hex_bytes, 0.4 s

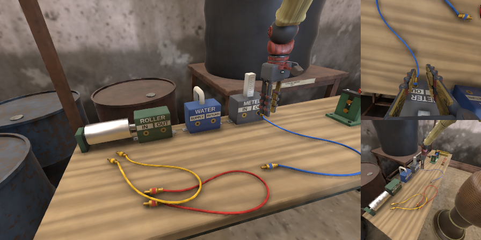R 329 322 652, 0 100 1, -91 0 -40, 31. Base. Camera 1260, -3 47 88, 100 7 0

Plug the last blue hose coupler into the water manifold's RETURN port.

9BD9757D58017F7487C37800800800
